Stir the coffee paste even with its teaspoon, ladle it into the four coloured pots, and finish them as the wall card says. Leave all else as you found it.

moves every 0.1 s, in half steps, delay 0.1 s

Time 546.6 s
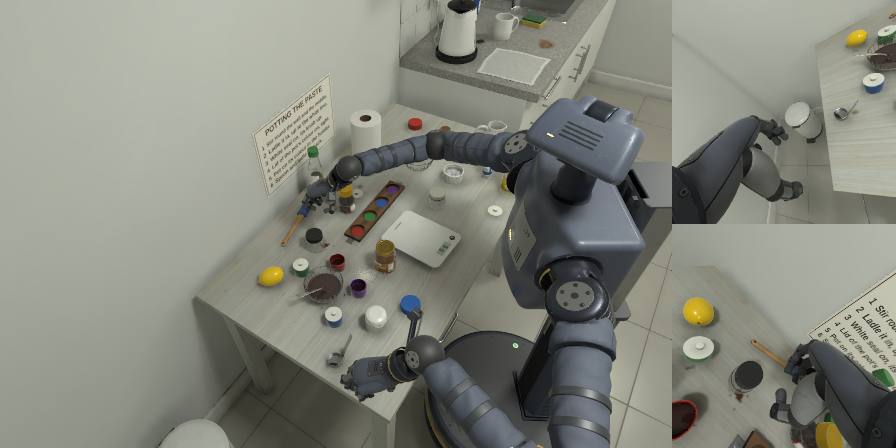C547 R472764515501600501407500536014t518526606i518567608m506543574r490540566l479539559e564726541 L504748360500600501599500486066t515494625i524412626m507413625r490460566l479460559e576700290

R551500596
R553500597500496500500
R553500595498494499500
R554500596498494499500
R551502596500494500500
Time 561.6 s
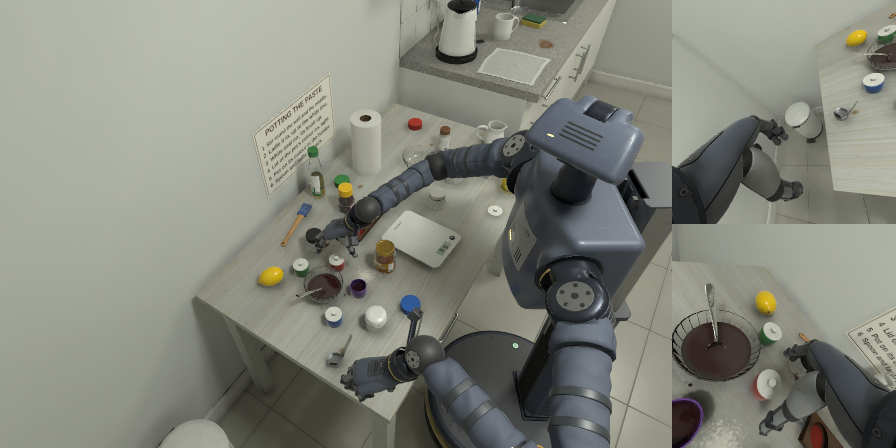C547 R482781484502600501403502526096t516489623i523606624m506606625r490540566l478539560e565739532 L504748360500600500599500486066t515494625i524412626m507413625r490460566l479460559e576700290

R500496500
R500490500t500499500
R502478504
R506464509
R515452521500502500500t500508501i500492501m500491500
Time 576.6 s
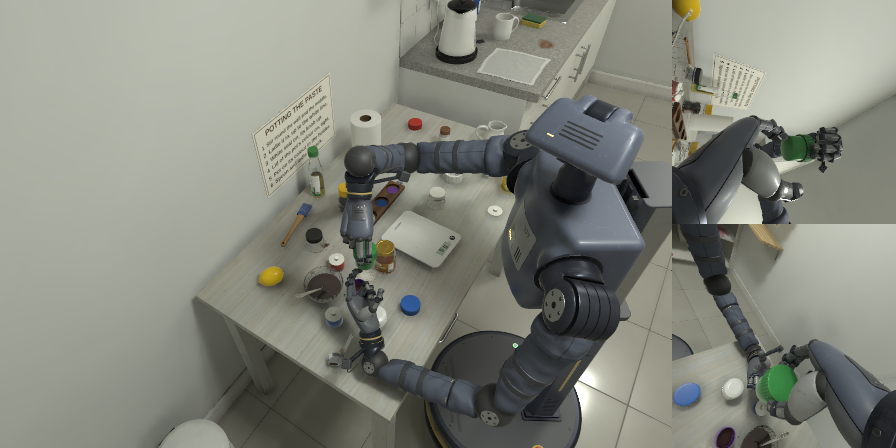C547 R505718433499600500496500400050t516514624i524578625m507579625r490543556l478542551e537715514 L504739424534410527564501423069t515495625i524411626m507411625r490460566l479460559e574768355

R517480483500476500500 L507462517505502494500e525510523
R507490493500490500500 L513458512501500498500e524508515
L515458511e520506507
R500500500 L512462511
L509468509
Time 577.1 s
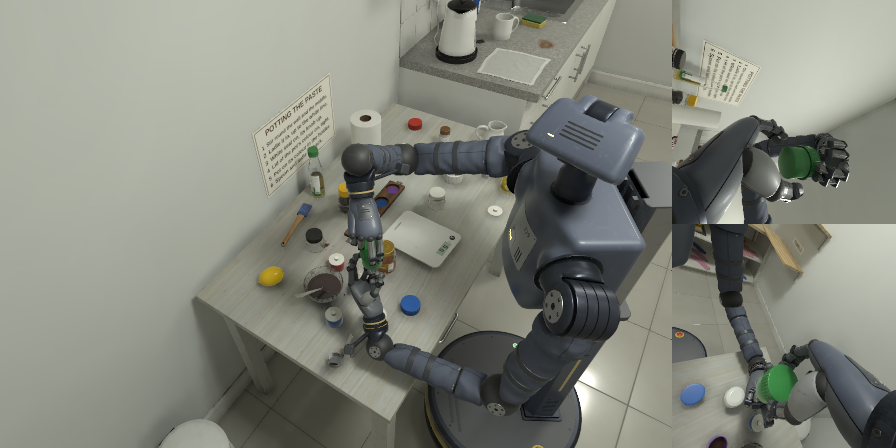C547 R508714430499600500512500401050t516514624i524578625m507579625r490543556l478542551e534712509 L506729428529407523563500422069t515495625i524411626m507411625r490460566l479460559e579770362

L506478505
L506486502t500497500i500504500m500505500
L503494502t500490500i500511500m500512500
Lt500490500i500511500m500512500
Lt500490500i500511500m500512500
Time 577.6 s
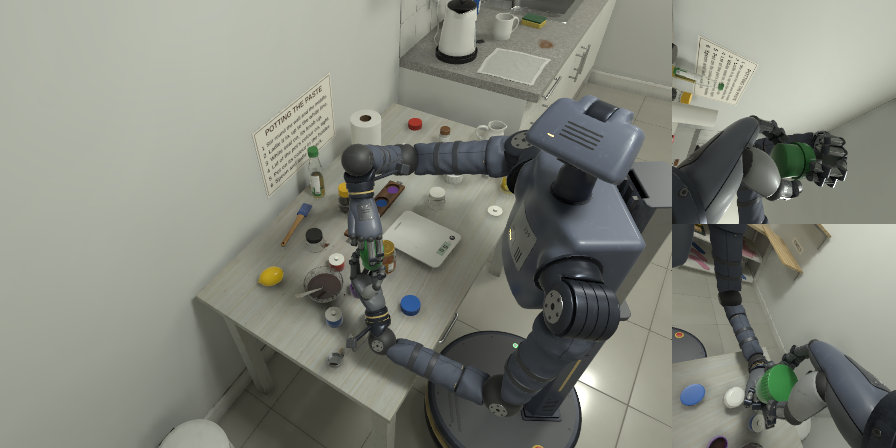C547 R508715430499600500511500401050t516514624i524578625m507579625r490543556l478542551e534712509 L507724429529407523563500422055t515489625i524418626m507419625r490460566l479460559e580770362

Lt500491500i500512500m500511500
Lt500495500i500506500m500499500
Lt501493499i499503499m499503498r500500499
Lt502480495i498509497m499510496r500500497l500500498
Lt503468491i498516495m499517494
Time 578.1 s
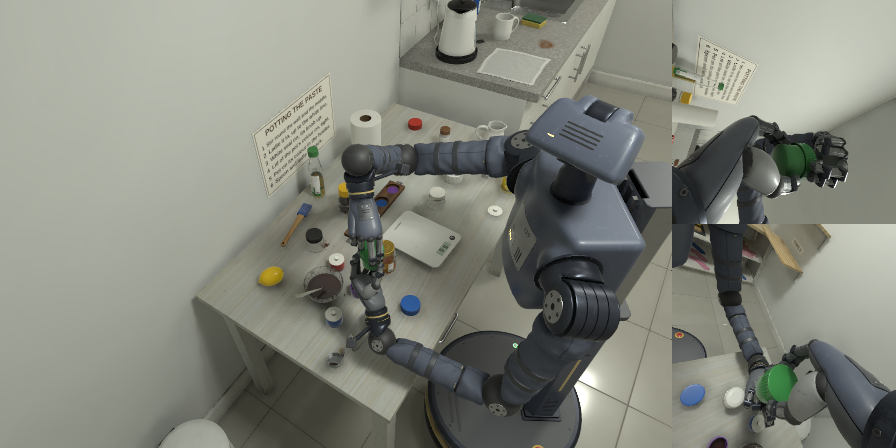C547 R508715430499600500511500401050t516514624i524578625m507579625r490543556l478542551e534712509 L507724429529407523563500422045t515484625i524425626m506424625r490460566l479460559e580770362

Lt503468491i498517496m500517495r500500497l501500497
Lt503467490i498519495m500519494r500500497
Li498519496r500500497l501500498
Lr500500497l500500498
Lr500500497l500500498
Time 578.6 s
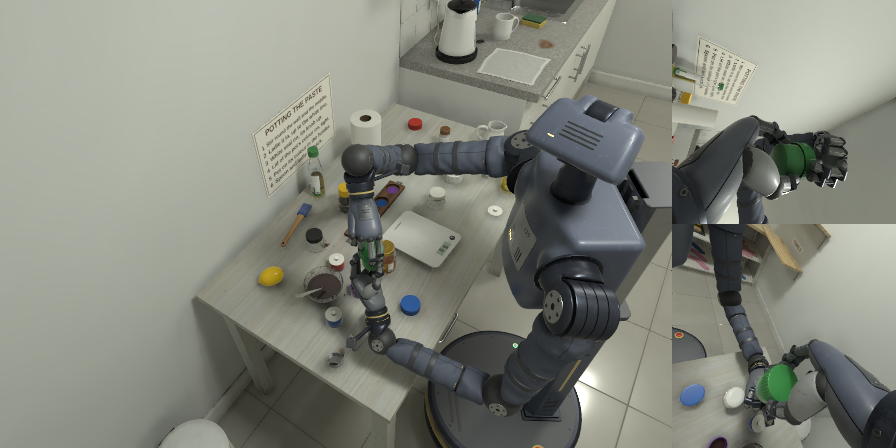C547 R508715430499600500511500401050t516514624i523578625m507579625r490543556l478542551e534712509 L507724429529407523563500422042t515482624i525426625m506425625r490460561l479460555e580770362

hold
R500498500500504500500 Lr500499498l500499498
R500498500500522500500
R500500500500544500500
R502500501500570500500 Lr499499499l500499499
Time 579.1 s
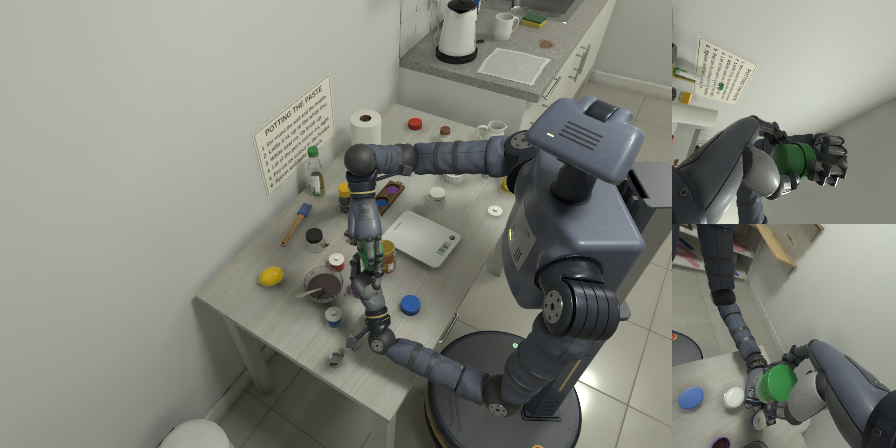C547 R508715430499600500501500400050t515514624i524578625m507579625r490543556l478542551e534713510 L507724429529407523563500422042t516482624i525426625m506425625r491459558l479459552e580770362

R503500500500590500500
R503498500500598500500
R501498498500600500500e491482491 Lr500499499
R500500497500600500500
R501500496500600500500e477444471
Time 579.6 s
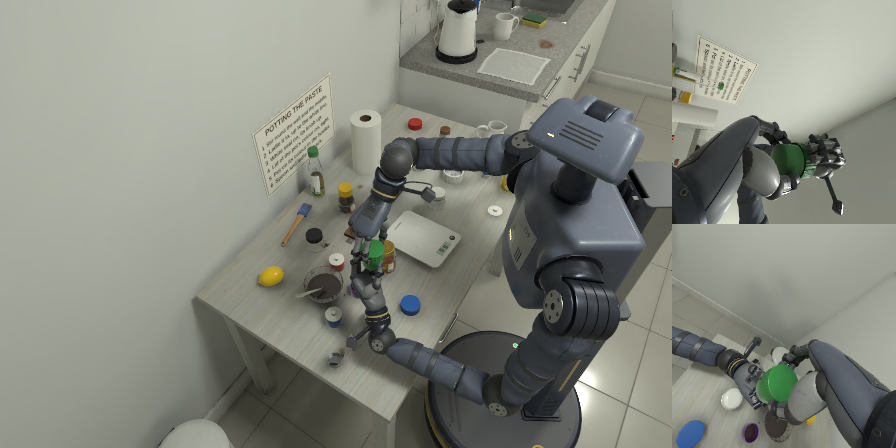C547 R509715430499600500427500432049t515514624i524578625m507579625r490543556l478542551e535711514 L507724429529407523563500422042t515483624i525426625m506425625r490458556l478458552e580770362

R501500496501600498500e474398474
R502500497501600498500e476370468 Le500498500
R501500498500602500500e484362454
R500500497500602500500e492370440
R500498497501600498500e503376428
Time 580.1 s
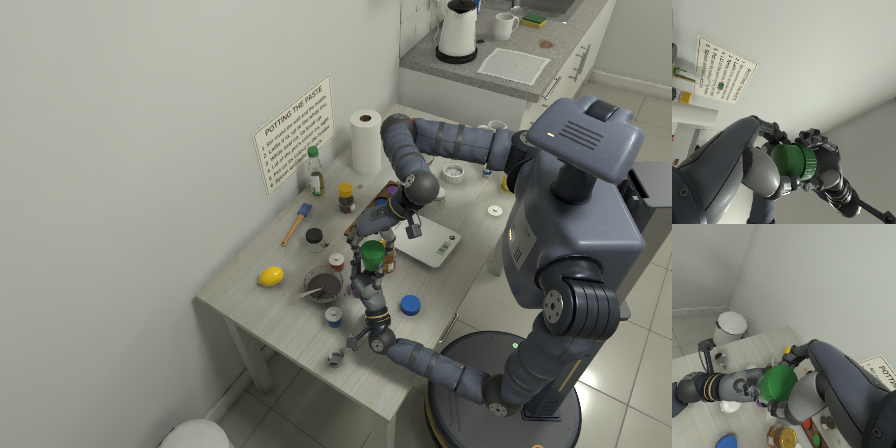C547 R508715429499600501401499517049t515514624i524578625m507579625r490543556l478542551e530685506 L507725429529407523563500422042t515484624i524427625m506426625r490458556l478458551e580770362

R500498497501600498500e513384421
R500500500500600500500e523392420
R500500500500600500500e530404418
R498500499500602500500e533422420
R498498499499602502500e510478438
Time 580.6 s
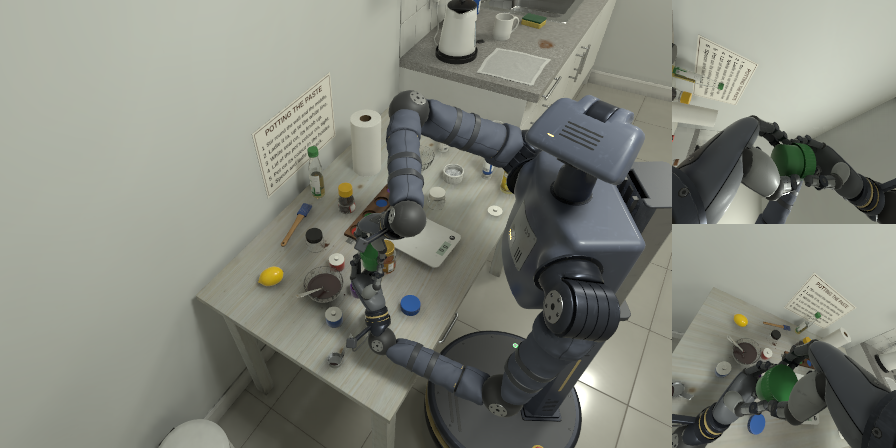C547 R508715429501600501453499588049t515514624i524578625m507579625r490543556l478542551e533656485 L507724429529407523563501422042t515484624i525427625m506426625r490458556l478458551e580770362

R498498499499600502500e494514456
R499502502500594497500e503500458 Lt501465490r500499499l500500499
R500502503500576497500e531456446
R503498500500554500500e545440444
R504496498499528502500e531462463
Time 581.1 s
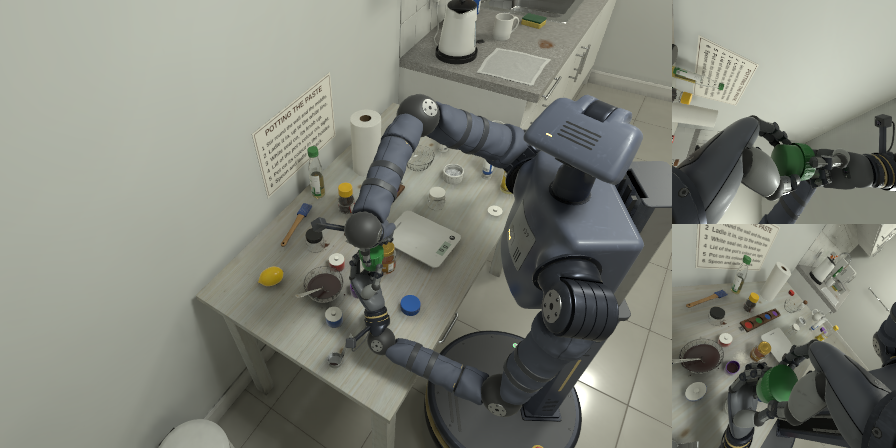C547 R507715429501600500532499595049t514514624i524578625m507579625r490543556l478542551e537650471 L507725429529407523563500422042t515484624i525427625m506427625r490457556l478458551e580770362

R501498498
R496500502498502499500
hold
R500500500500500500500
Rt504525495i499487498m499486496
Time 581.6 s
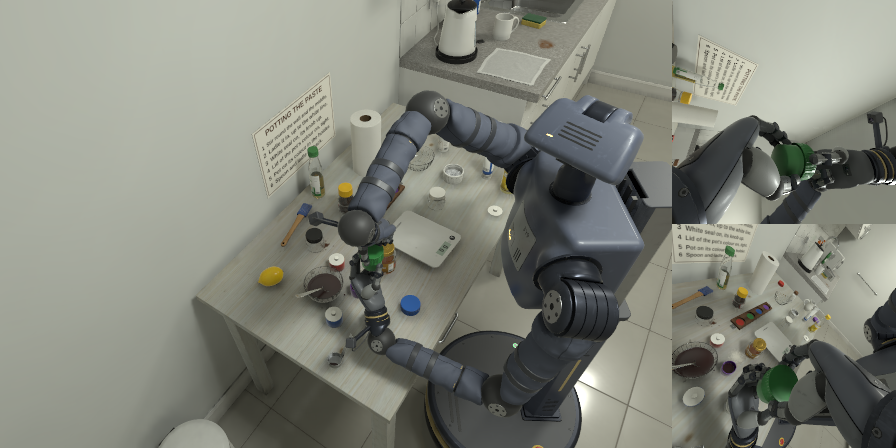C547 R507715429501600500540500592049t514514624i524578625m507579625r490543556l478542551e541645466 L507724429529407523563500422042t516484624i525427625m506427625r490457555l478458551e580771361

Rt501507499i500496499m500496499
Rt500499500i500501500m500501500
Rt500498500i500502500m500502500
Rt500497500i499503500m500503500
Rt500496500i499504500m500503500
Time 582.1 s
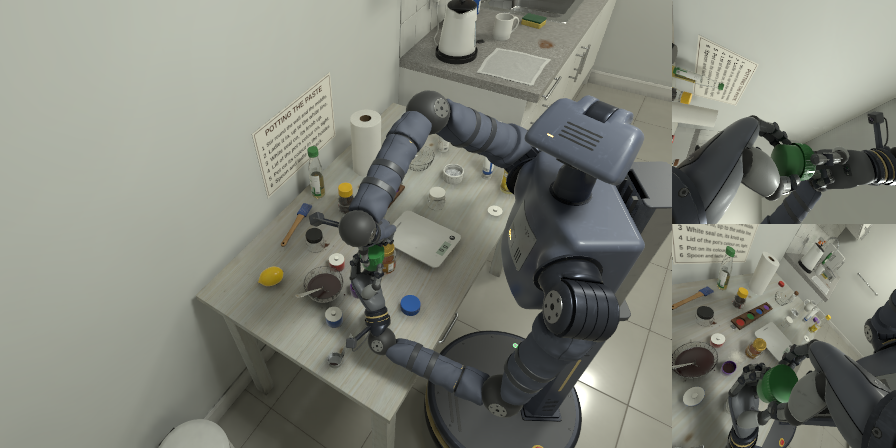C547 R507715429501600500539500592055t514512624i524581625m506583626r490543556l478542551e541645466 L507724429529407523563500422042t515484624i525427625m506426625r490457555l478458551e580771361

Rt501491500i500510500m500509500r500499502l500499501
Rt501494500i500507500r500498506l501498505
Ri500502500m500503500r500499504l500498504
Rm500498500r500497504l501499506
R502500501500496500500t500501500r500498504
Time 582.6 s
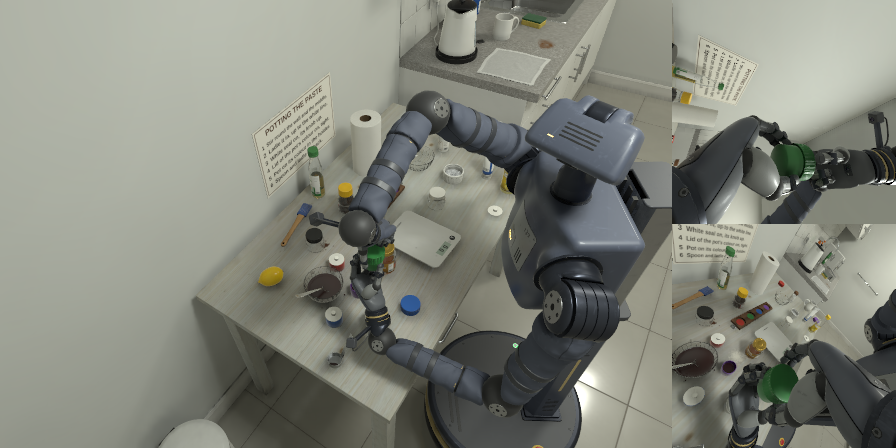C547 R507715429501600500539500592070t515505624i524589625m507591626r490541561l478540555e541645466 L507724429529407523563500422042t514483624i525427625m506426625r490457555l478458551e580771362

R503500500500478500500l501500503e493504513
R501500498500454500500e485514528
R503502500500426500500r500501502l500500501e472530549
R502500501500408500500e474530560
R500498500499400502500e506484546
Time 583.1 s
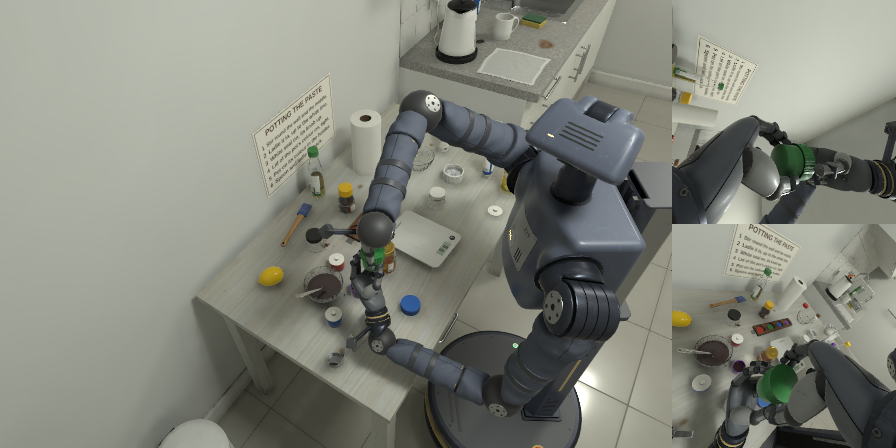C547 R508715429501600500499500600068t515505624i523588625m507589626r490540565l479539559e538648472 L507724429529407523563500422042t514483624i525427625m506426625r490457555l478458551e580770362

R501498498499398502500e528454543
R506498499502398501500
R504500501501398498500
R500500503500398500500
R500500503500400500500
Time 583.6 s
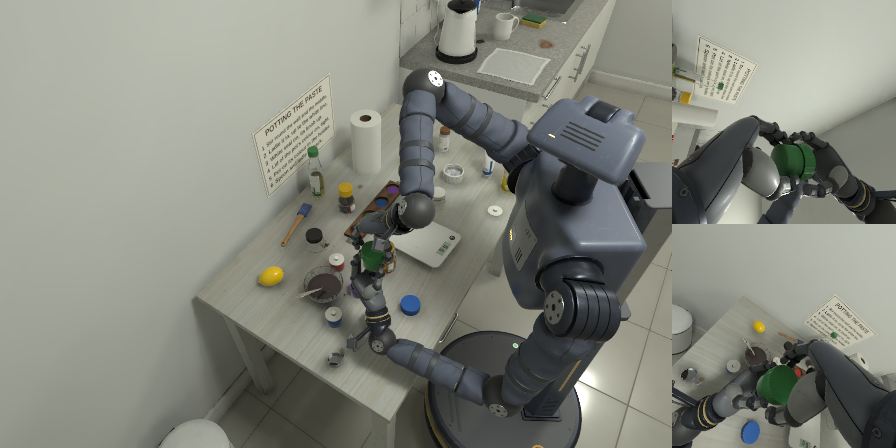C547 R508715429501600501419500559068t515505624i523588625m507589626r490540566l478540559e541643488 L507724429529407523563500422042t514483624i525427625m506426625r490457555l478458551e580770362

R502500501500400500500
R503500500500398500500
R503500502500398500500e515544602
R499500504498400499500
R499500504498404499500 Lt504466490i497518495m500517494
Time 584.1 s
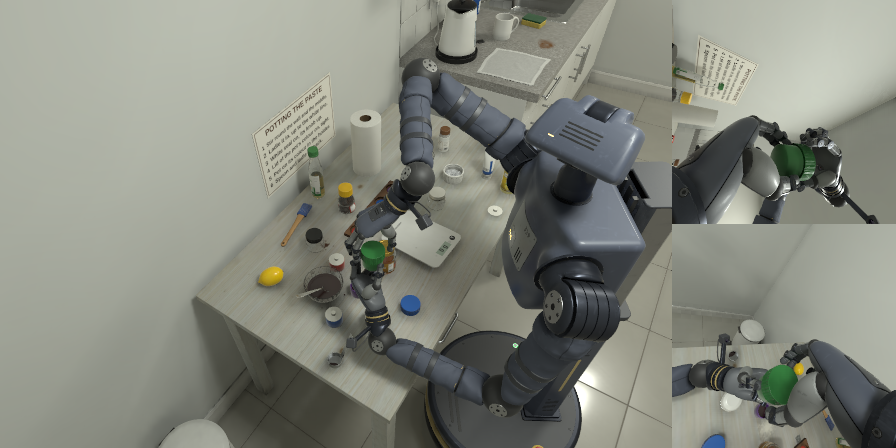C547 R509715429499600501405500470068t515505624i523588625m507589626r490540566l478540559e543651513 L507724429529407523563500422042t514483624i525427625m506426625r490457555l478458551e580770361

R498500503500410500500e509552559
R499500502500412500500
R498500499500414500500e487574525
R497500500500412500500e470608511
R498502503500408500500e461618486
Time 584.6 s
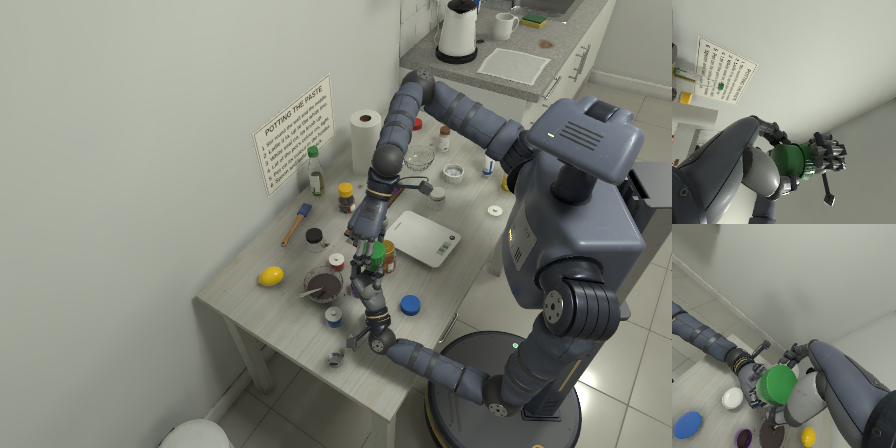C547 R509715429499600501457500410068t515505624i523588625m507589626r490540566l478540559e544667527 L507724429529407523563500422042t515484624i524427625m506426625r490457555l478458551e580771362

R498502503498410499500
R500502500500426500500
R501498498500448500500t500508500i500493500m500493500
R501498498500474500500t500513500i500488500m500488500
Rt500512500i500488500m500488500
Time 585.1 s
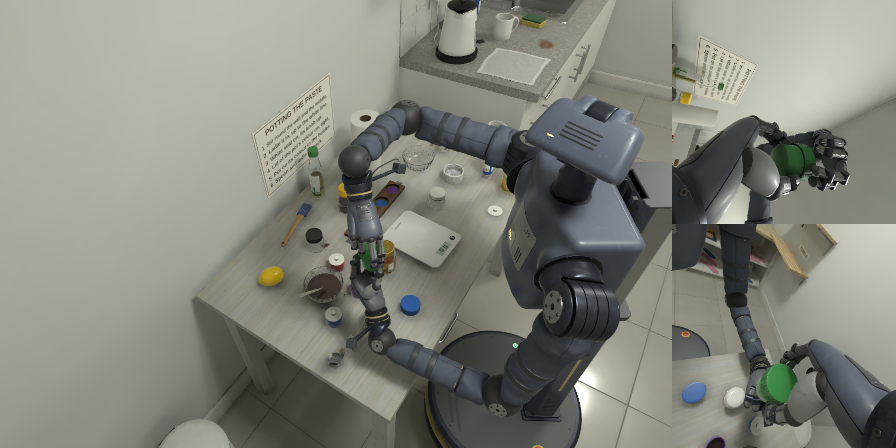C547 R508715430500600499520499402060t515510624i523584625m507584626r490540566l478540559e536686521 L507724429529407523563500422042t515484624i524427625m506426625r490457555l478458551e580770362

Rt500506500i500496500
Rt501510499i499496499m500496498r500500499l501500499
Rt502523496i499490499m499490497r500500497l500500497
Rt503535491i499483497m499484495l501500497
Rt503533492r500500497
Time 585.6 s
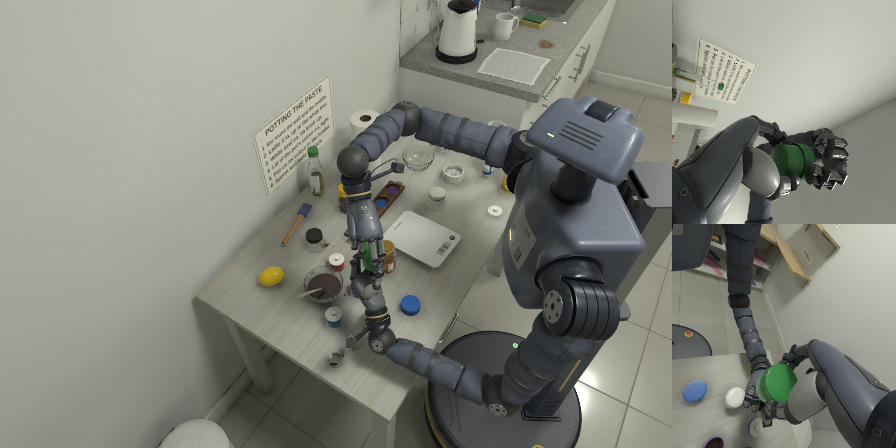C547 R508715430500600499521499402050t515515624i524580625m506580625r490540564l479540558e536686521 L507724429529407523563500422042t515484624i524427625m506426625r490457555l478458551e580770362

Rt503534491i498480497m500481495r500500497l501501498
Rl500500498
Rm500482495r500500497l500500498
hold
Rt503535490r500501497l500501498
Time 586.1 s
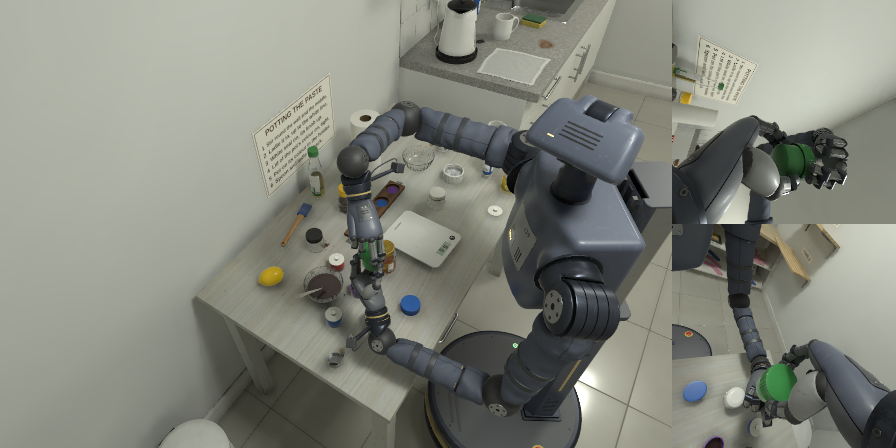C547 R508715430500600499521499402050t515515624i524580626m506579625r490540560l479540554e536686521 L507724429529407523563500422042t515484624i524427625m506426625r490457555l478458551e580770362

R502500501500508500500
R502500501500528500500
R502500501502552501500r500501499l500501498e519478528
R503500500502574501500
R503500500500588500500e526452529
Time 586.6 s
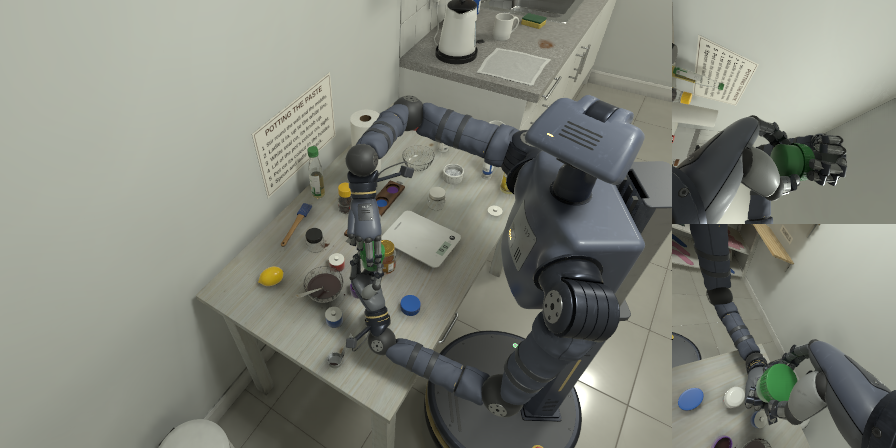C547 R508715430499600500494500400049t514515624i524580626m506580625r490541557l478541552e538684524 L507725429529407523563500422042t515483624i524427625m506426625r490457555l478458551e580770362

R501500498500592500500r499501499
R501500498500592500500
R502502497500594500500
R502502497500596500500
R500500497500598500500
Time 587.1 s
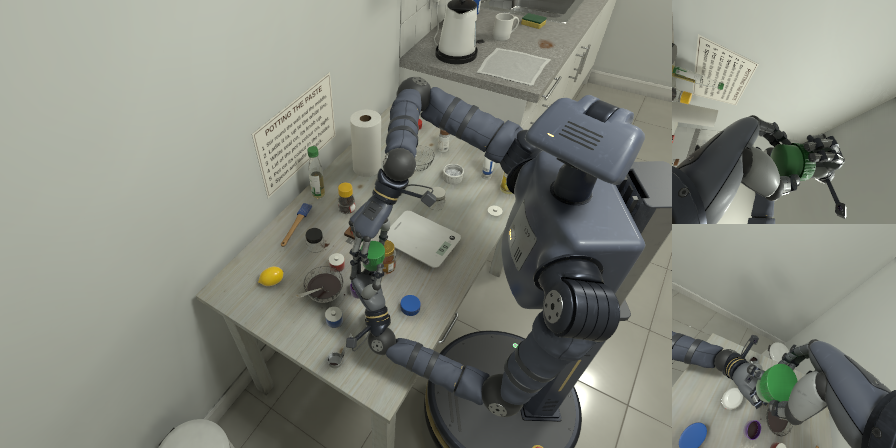C547 R509715430500600500422500437049t513515624i524580626m507580625r490542556l478542551e542671526 L507725429530407523562501422042t515484624i524427625m506426625r490457555l478458551e580770362

R500500497500602500500
R500502497501606498500t506535491r500501500
R500502497503608500500 Lt501465490
R500502497503606500500e478468393
R500502497501606498500e497446394
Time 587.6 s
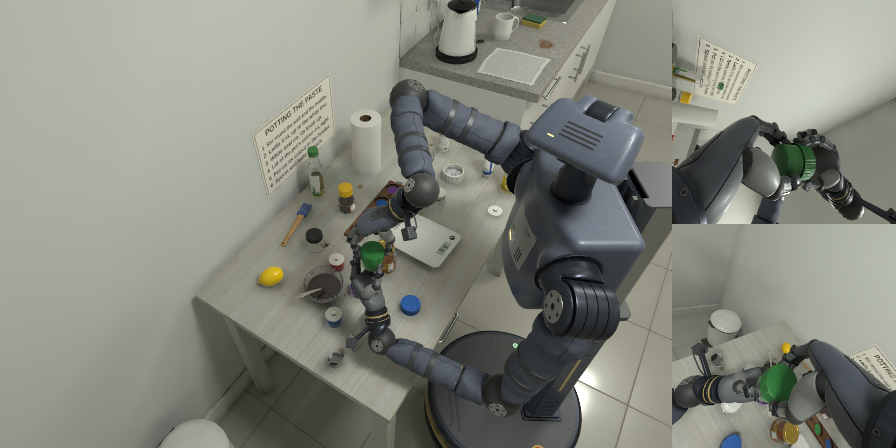C547 R508715429500600500403500526049t513515624i524579626m507579625r490543556l478542551e536661506 L507725429529407523562501422042t516484624i524427625m506427625r490457555l478458551e580770362

R498502499501606498500e514432395
R500500500503606500500t507535490e523436396
R500500500503606500500e521458406
R498500499500608500500e494510434
R497502500498598499500e470554466
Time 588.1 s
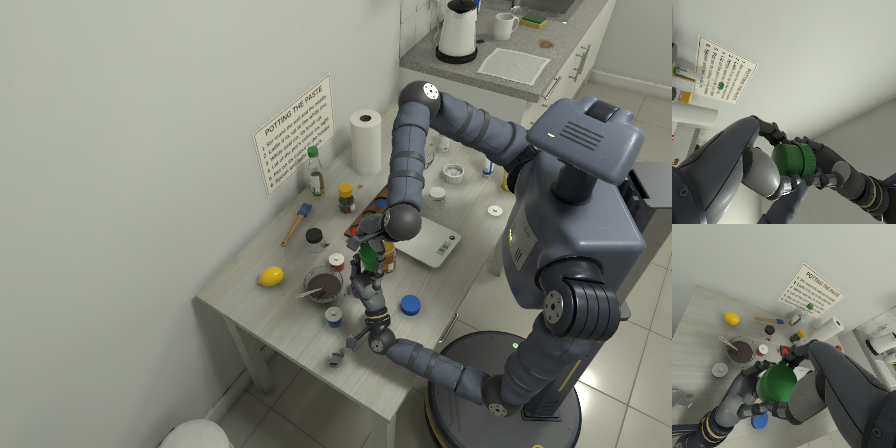C547 R508715429500600501465499594049t513515624i524579626m507579625r490543556l478542551e538647480 L507724429529407523562500422042t516483624i523426625m507426625r490457555l478458551e580770362

R498504503500580497500t508536490
R499504504500568497500e500506473 Lt499466490
R503502500500562497500e533452450
R504500498501558498500t509536490e554430433
R501498498500548500500e547446438
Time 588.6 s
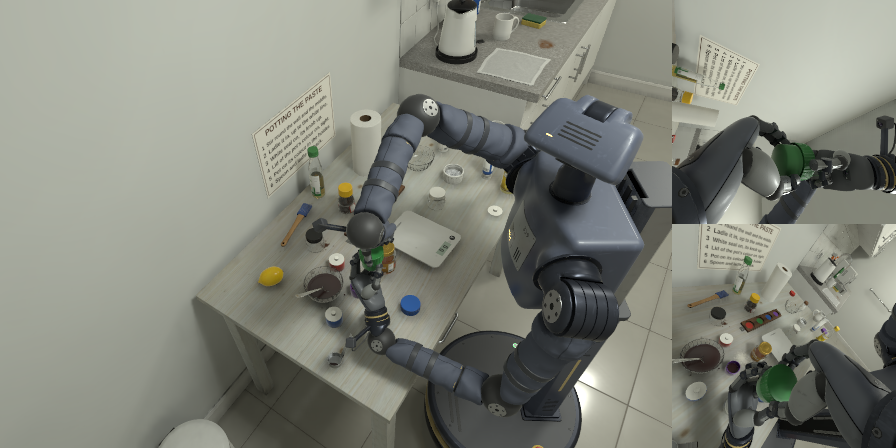C547 R508716429501600501531499595049t513515624i524579626m507579625r490543556l478542551e537650471 L507725429529407523562500422042t516483624i523426625m507426625r490457555l478458551e580771361

R497500500497528500500
hold
hold
Rt510536490
Rt506522496i498489498m499489497 Lt498466490
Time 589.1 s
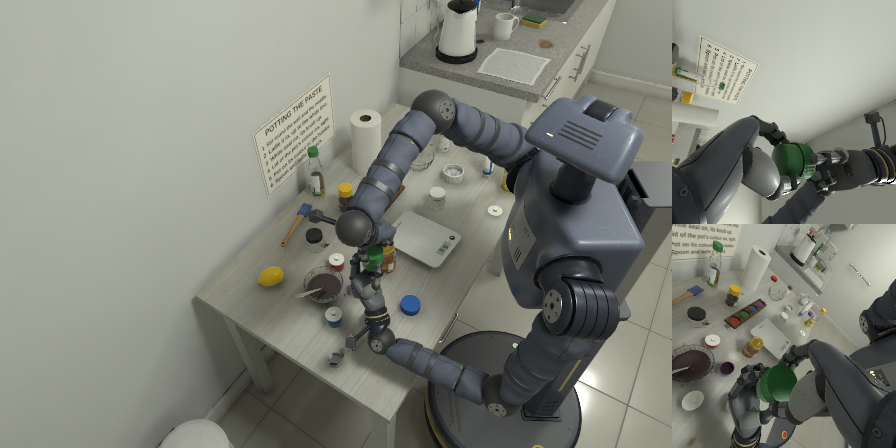C547 R508716429500600500547500588049t513515624i524579626m507579625r490543556l478542551e543643463 L507725430529407523562500422042t516483624i523426625m507426625r490457555l478458551e579770361

Rt501504500i500498500m500498500
Rt500499500i500501500m500501500
Rt501498500i500503500m500502500
Rt502497500i500504500m500503500
Rt502493500i500506500m500505500r500499501l500499501 Lt504467491m499518494
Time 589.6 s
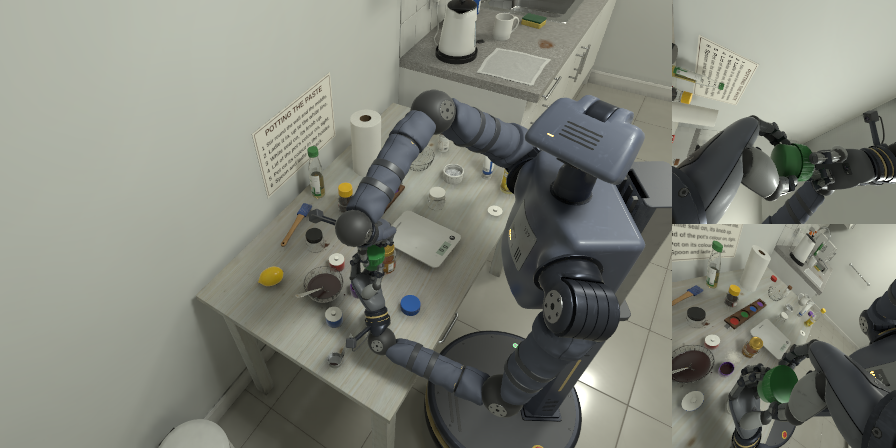C547 R507716430500600500547500588055t512512624i524582626m507583626r490543556l478542551e543643463 L507724429529407523562500422042t510483624i523427625m507425626r490457555l478458551e580770361

Rt501491500i500507500m500509499r500498504
Rt502495500i500504500r500499503l501498505 Lt507467491
Rm500502500r500499506l501499504
Rt501501500m500498500r500499505 Lt507466491
R501500498500492500500m500497500r500499505l501499503
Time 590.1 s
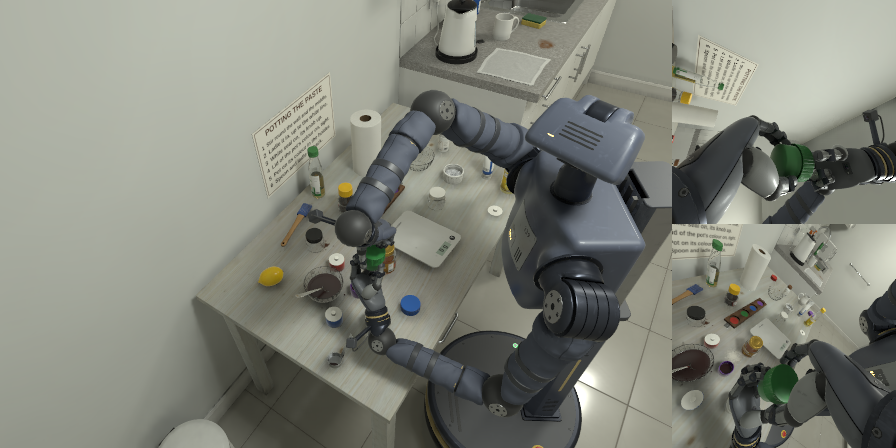C547 R508716429501600500547500588070t515504624i524588626m507591625r490541562l479540555e543643463 L507724429529407523563500422042t511483624i524427625m507426625r490457555l478458551e580770362

R501500498500472500500r500500502e497502510
R503500500500446500500r500500502l500499502e487508532
R502500501501418498500l500500502e473522557 Lt507466491
R502500501500400500500e465536573
R501500498499396502500
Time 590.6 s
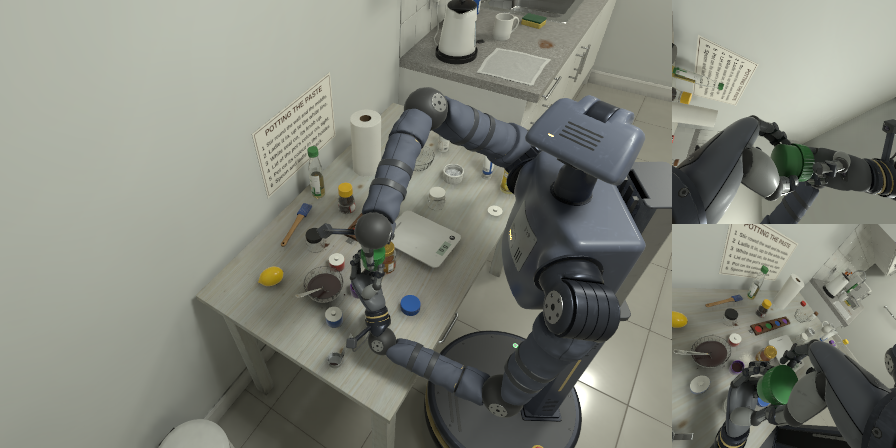C547 R508716429501600501502499600068t515505624i524588626m507589625r490540566l479539559e540645470 L507724429529407523563500422042t513484624i523427625m507426625r490457555l478458551e580770362

R500498500499394502500e509482559
R503498500500394500500
R504498501500394500500
R502500501500394500500
R500502503500394500500
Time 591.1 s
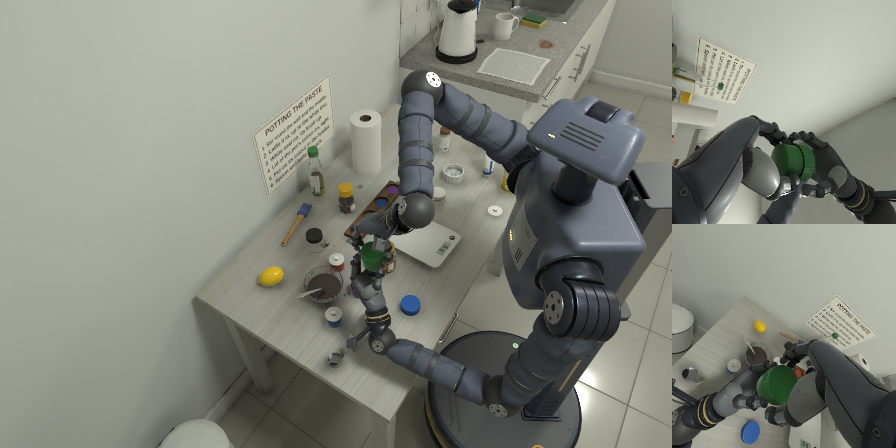C547 R508716429500600501418500557068t515505624i524588626m507589625r490540566l479539559e540645488 L507724429529407523563500422042t514484624i523427625m507426625r490457555l478458551e580771361

R502500501500394500500
R502500501500394500500
R502500501500392500500e517548603
R500500503498396499500
R499500504498404499500
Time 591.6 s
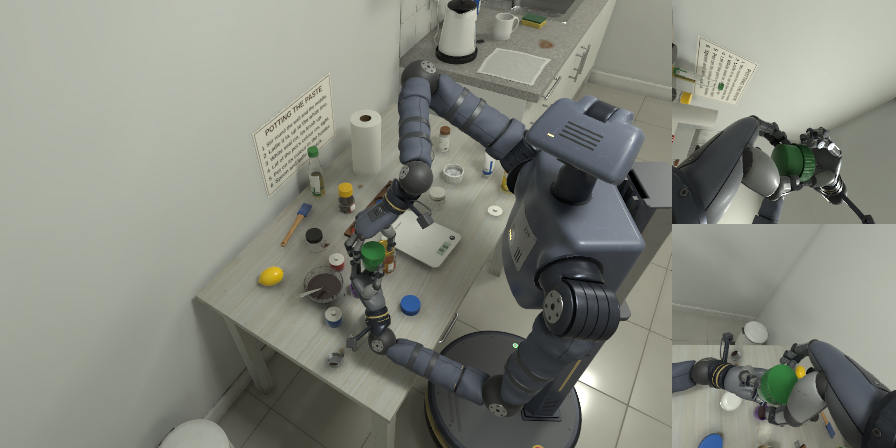C547 R509716429499600501407500463068t515505624i524588626m507589625r490540566l479539559e543653515 L507724429529407523563500422042t514484624i523427625m507426625r490457555l478458551e580770361

R498500503498410499500
R497502500498424499500e501546533
R497500500497440500500t500504500i499497500m500497500
R500500500499464502500t500512500i499489500m500488500
R500500500500486500500t500512500i500489500m500488500
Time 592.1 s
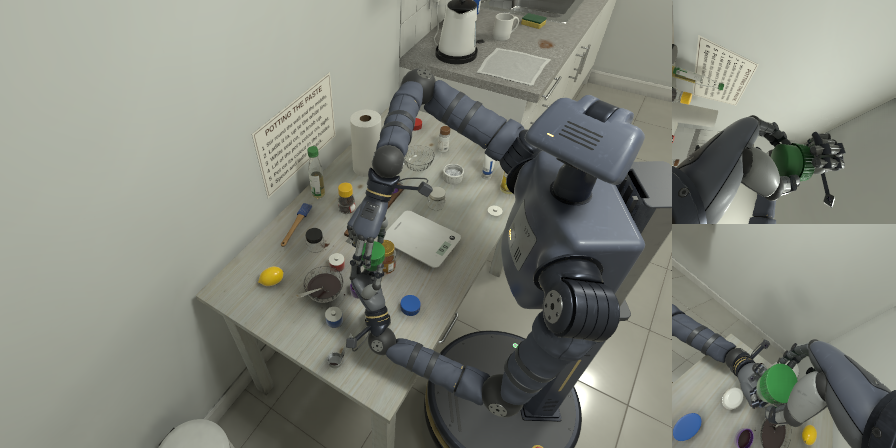C547 R508716430499600500451499413064t515507624i524586626m507586625r490540566l479539559e545666527 L507724429529407523563500422042t514484624i523427625m507426625r490457555l478458551e580770362

Rt500511500i500489500m500488500
Rt500504500i500498500m500498500
Rt501518498i499493499m499493498r500500498l500501498
Rt502531493i498487497m499487496r500500497l501500497
Rt503535491i498484497m499484495r500500497l501500497
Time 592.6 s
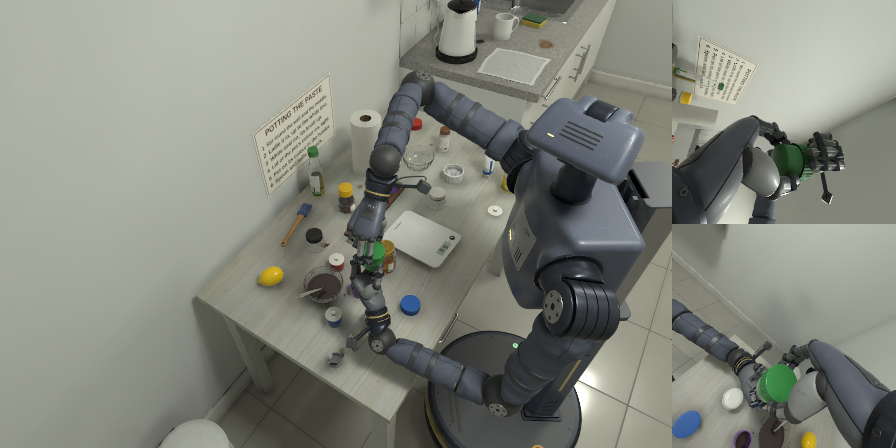C547 R508716430499600500454499411051t515513625i524580626m506580626r490540565l479539558e544667527 L507724429529407523563500422042t515484624i523427625m507426625r490457555l478458551e580770362

Rt503536491i498481497m500482495r500500497l501501497
Rr500500497l501501498
Rr500500497l500500498
Rt502535490r500500497l500500498
hold
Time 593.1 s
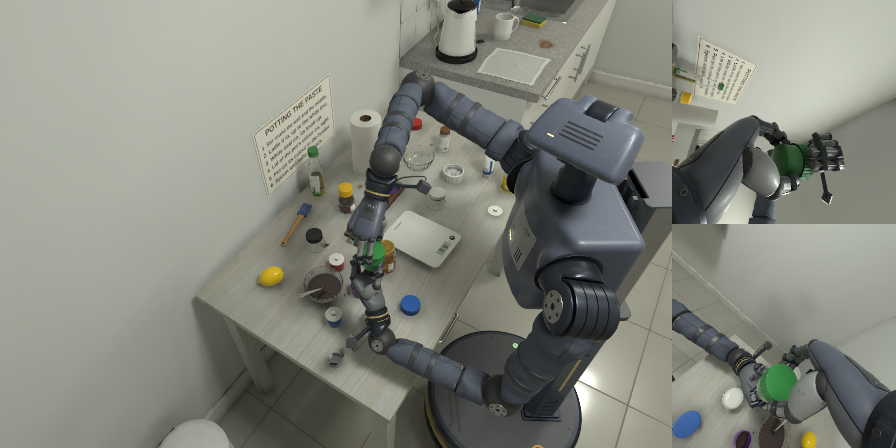C547 R508716430499600500454499411050t515514625i524579626m506579625r490540560l479540554e544667528 L507724429529407523563500422042t515484624i523427625m507427625r490457555l478458551e580770362

R502500501500502500500r500501497l500501498
R502500501500514500500
R500500500500532500500
R501500498501554498500m499481495r500501499l500501499e507454483
R501502498503570500500
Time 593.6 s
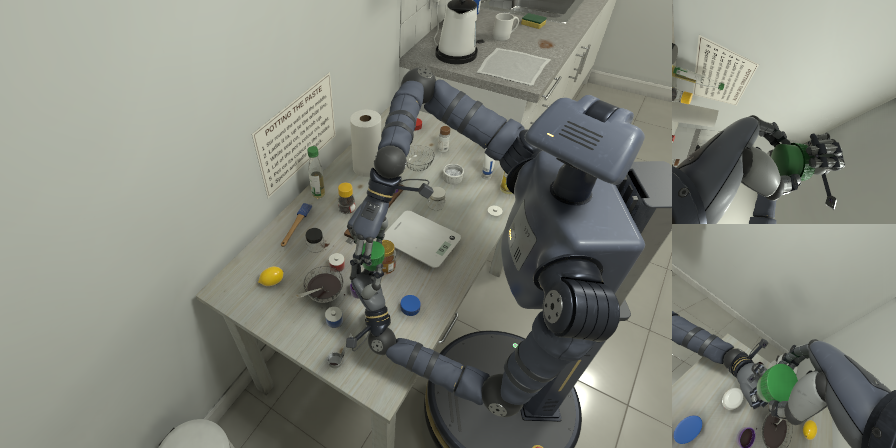C547 R508716430500600500440499420050t513515624i524579626m507580625r490541557l479541552e545665527 L507725429529407523562500422042t517484624i523427625m507427625r490457555l478458551e580770362

R501502498502578501500
R501500498500578500500t505534491i498481496r499501499 Lt501465490m499517493
R500500500500566500500
R500502500500552500500
R500502500500540500500t506535491r500501499 Lt499465490
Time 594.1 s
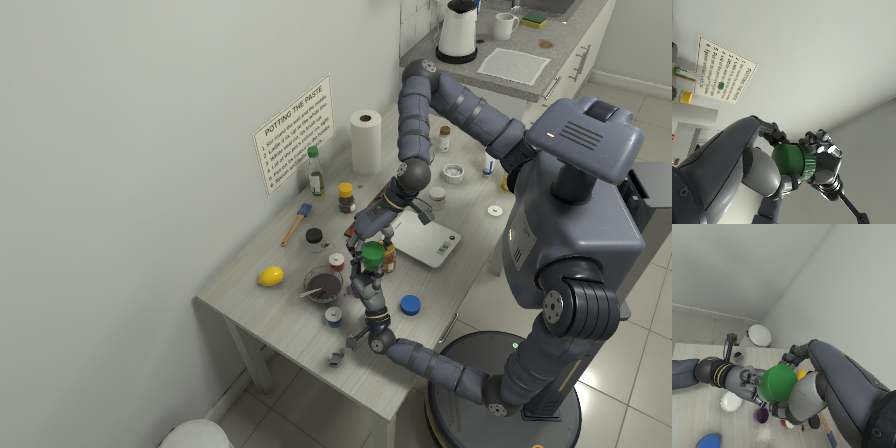C547 R508716429499600500404499471050t512515624i524579625m506580626r490542556l478542551e544654517 L507725429529407523562500422042t517484624i523426625m506427625r490457555l478458551e580770362

R500500500501534498500e496478465
R500500500501530498500
R501500498500530500500t508535491
R500502500500530500500
R500502500500530500500
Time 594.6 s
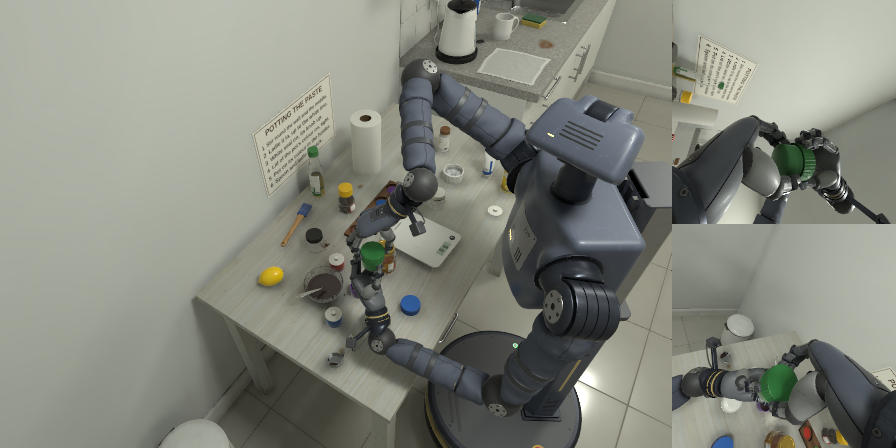C547 R508716429499600500400499500050t513515624i524579625m506580626r490543556l478542551e543649509 L507724429529407523562500422042t516484624i523426625m506427625r490457555l478458551e580770362

R500500500501530498500 Lt499466490i499518496
R500500500501530498500
R501500498500530500500
R501500498500530500500 Lt498466490
R500500500500530500500e499488467
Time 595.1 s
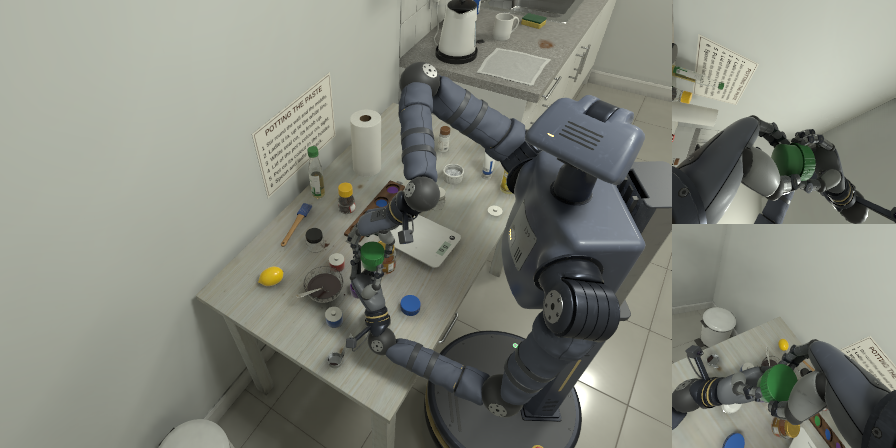C547 R508716429500600500404500526050t514515624i524579625m506580626r490543556l478542551e541647501 L507725429529407523562500422042t516484624i522426625m506427625r490457555l478458551e580770362

R500502500500528500500
R500502500500522500500
R500500500501516498500
R500500500501512498500t508536490
R500500500500510500500
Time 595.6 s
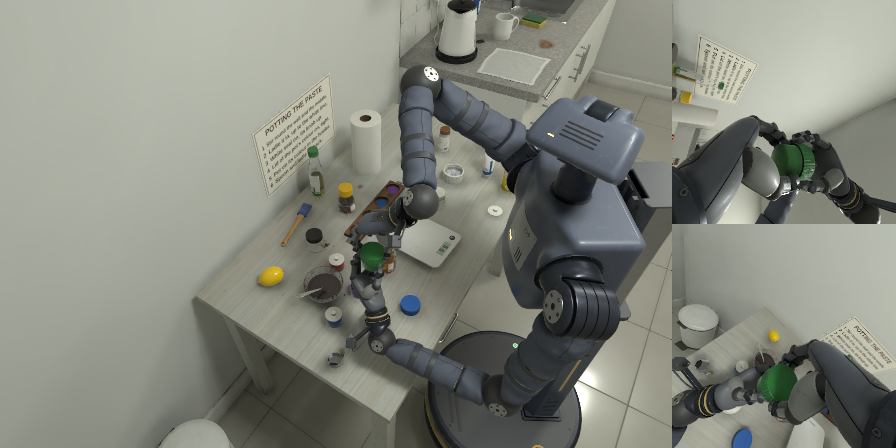C547 R508716429500600501411500545050t514514624i524579625m506579626r490543556l478542551e541645495 L507724429529407523562500422042t515484624i522426625m506427625r490457555l478458551e580770361

R500500500500510500500
R500500500500512500500
R500500500500518500500 Lt498466490i500518496m500518493
R500500500500526500500
R498500499500530500500
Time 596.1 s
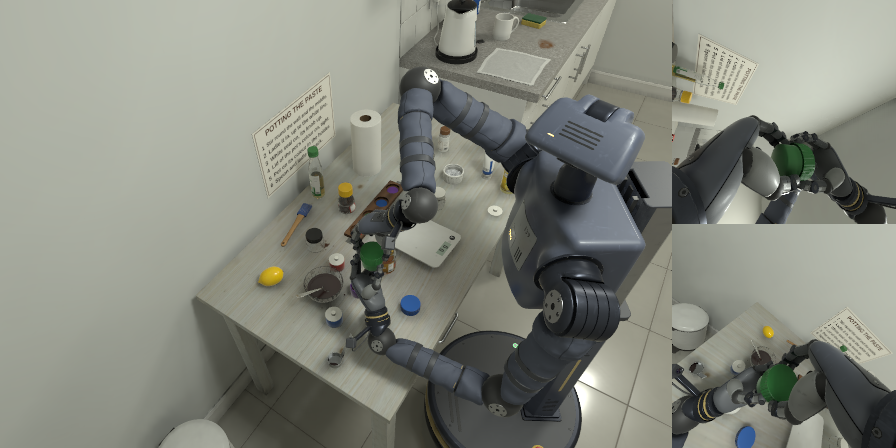C547 R508716429500600500416500555050t514514624i524579625m506579626r490543556l478542551e540645492 L507724429529407523562500422042t515484624i523426625m506427625r490457555l478458551e580770361

R498502499500530500500
R500502500500530500500
R500500500501530498500t511536490i497482497m499481494
R500500500501524498500
R500502500500516500500e502496487 Lt495466490
